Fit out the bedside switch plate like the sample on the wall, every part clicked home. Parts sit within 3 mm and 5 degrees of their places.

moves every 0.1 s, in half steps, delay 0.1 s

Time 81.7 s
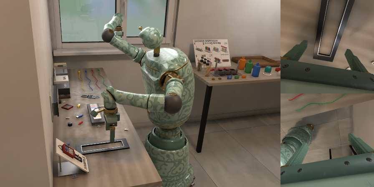C524 R463628768500600500471500596110e453593700 L473684526500600500472500596104e543625507

L462540492
L466544492
L476542495
L486538497
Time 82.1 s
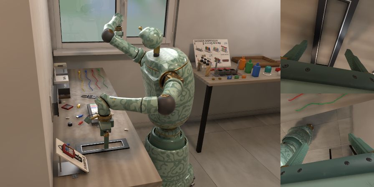C524 R463628768500600500471500596110e453593700 L466694525501600500472500596104e535628508

L494530498
L500520500
L502512500
hold
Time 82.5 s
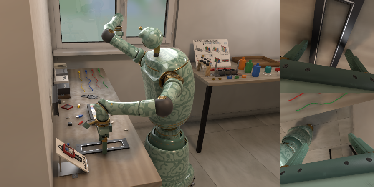C524 R463628768500600500471500596110e453593700 L465700525500600500472500596104e534630509

hold
L500498500500500500474
hold
hold
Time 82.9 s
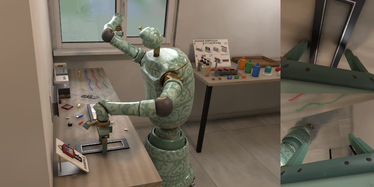C524 R463628768500600500471500596110e453593700 L465700525500600500472500596086e534630509

hold
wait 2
L502484502
L500466504500502500500
L497438514500508500500
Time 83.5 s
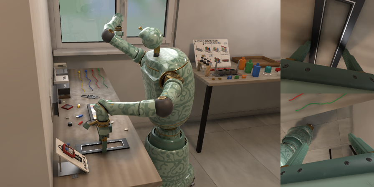C524 R463628768500600500471500596110e453593700 L465698525500600500472500596086e534629508

L494424532500516500500
L485440567498536500500
L475468599498554500500e447478521
L470488618500564500500e431484529
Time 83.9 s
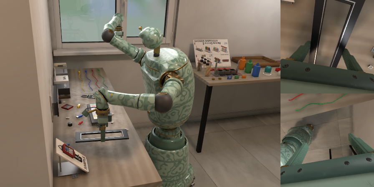C524 R463628768500600500471500596110e453593700 L462685535499600499491501600086e528624511

L470496622500566500500
L472500620500566500500
L470500620500566500500
L470500620500564500500
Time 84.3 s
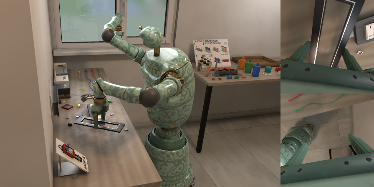C524 R463628768500600500471500596110e453593700 L456684557500600499534501594086e516623517

L470498620502564500500
L470500620502566500500
L470500618500564500500
L474498611500560502500
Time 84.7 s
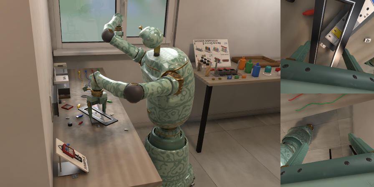C524 R463628768500600500471500596110e453593700 L449684586500600500578500562086e495625535

L477500599500554502500
L482512573500540502500
L486526547500526500500
L493528522502512500500
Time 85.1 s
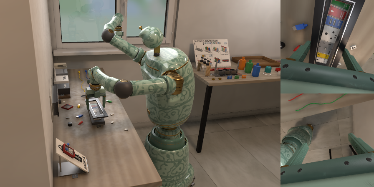C524 R463628768500600500471500596110e453593700 L444686605500600499595500531086e486629548

L498522506
L500510500500500502500
hold
hold
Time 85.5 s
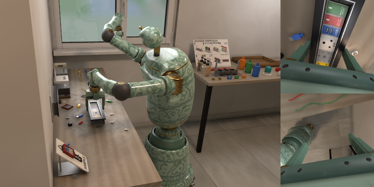C524 R463628768500600500471500596110e453593700 L443690607500600500596500528086e486631549

hold
L502498498
hold
L500498500502500496500
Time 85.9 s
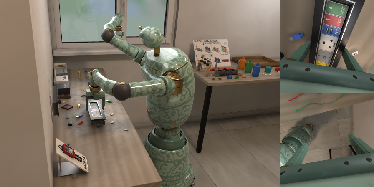C524 R463628768500600500471500596110e453593700 L443690607500600500596500528086e486631548

L496498500503498488500
L496500500505498484500
L498504502505500486500
L502504502504500492500
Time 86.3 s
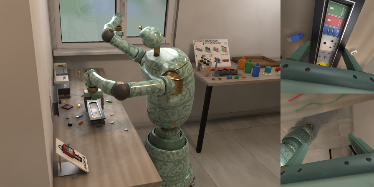C524 R463628768500600500471500596110e453593700 L442691607509600503595491528086e485631550

L502502500
L504502500500500498500
L506502500
L508502500
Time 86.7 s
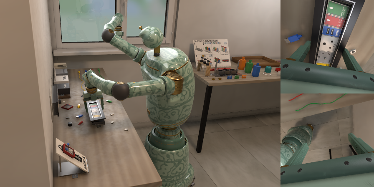C524 R463628768500600500471500596110e453593700 L443691607512599502595488528086e484632551

L506500498500498504500
L506502496500498506500
L504502498498500510500
L504504500497500512500
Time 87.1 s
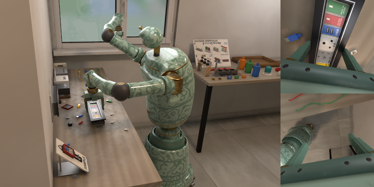C524 R463628768500600500471500596110e453593700 L443692607506600502596493528086e485632549

L502506500497500512500
L502506500498500508500
hold
hold
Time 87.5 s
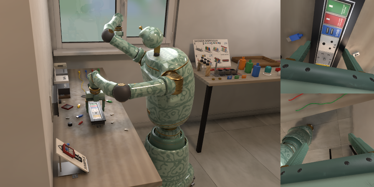C524 R463628768500600500471500596110e453593700 L443693607500600501596500528086e486633548

L502498500498500500500
hold
hold
L502510500
L500518500
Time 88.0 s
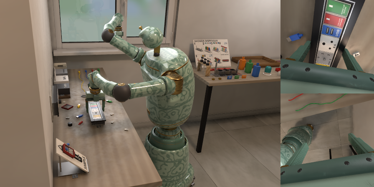C524 R463628768500600500471500596110e453593700 L443693607500600500596500528086e486632548

L500522498
L500526498
hold
hold
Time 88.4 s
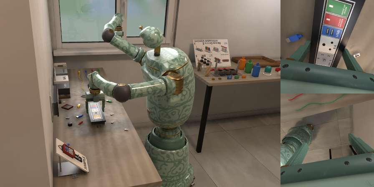C524 R463628768500600500471500596110e453593700 L443694607500600500596500528086e486633549

L502514498
L502504498
L502498498
L500496500
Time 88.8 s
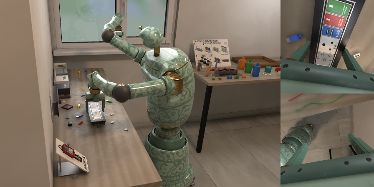C524 R463628768500600500471500596110e453593700 L443694607500600500596500528086e486633548

L500494500
hold
hold
L502494498498498500518
hold
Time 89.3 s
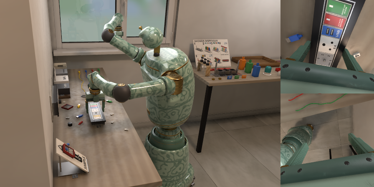C524 R463628768500600500471500596110e453593700 L443694607500600500596500528091e486633548

hold
L502500500500500500500
hold
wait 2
L500486502
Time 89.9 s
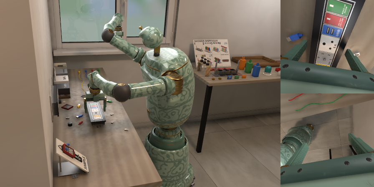C524 R463628768500600500471500596110e453593700 L443693606500600500596500529104e486633548

L500472500500498500500
L496456490500482500500
L489448477500460500460
L482464463500438500460
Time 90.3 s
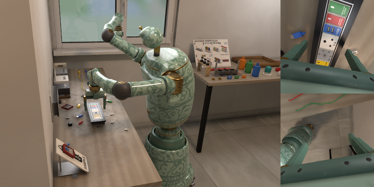C524 R463628768500600500471500596110e453593700 L443688606500600500594500534104e486629548

L476488453500422500460
L467498448502414500477
L459498444502412500500
L449498440500414500500
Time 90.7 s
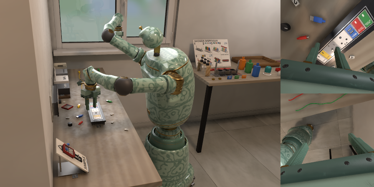C524 R463628768500600500471500596110e453593700 L437683596500600500563500578041e488622545

L439498439500414500500
L435498441500420502500
L437498447500430502500
L448498457498444502500
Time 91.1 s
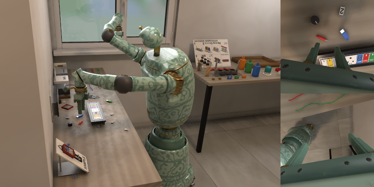C524 R463628768500600500471500596110e453593700 L423683582500600500498500600041e486621549

L460498466498456502500
L475500477500470502500
L485500487500482500500
L492498494
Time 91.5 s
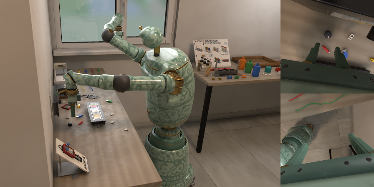C524 R463628768500600500471500596110e453593700 L415683575500600500469500595041e484622553

hold
hold
hold
L498514500
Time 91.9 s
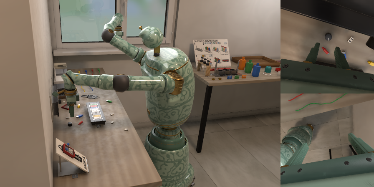C524 R463628768500600500471500596110e453593700 L415683575500600500467500595041e484622554

L492528498500500502500
L488544497
L488552497
L494550498
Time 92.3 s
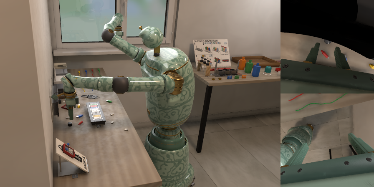C524 R463628768500600500471500596110e453593700 L413689575500600500467500595041e483626555

L498540500
L500526500
L500514498
L500506500
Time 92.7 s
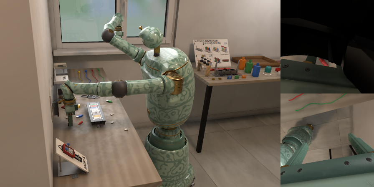C524 R463628768500600500471500596110e453593700 L412698574500600500467500595041e482631557

hold
hold
L502498500500500500475
hold
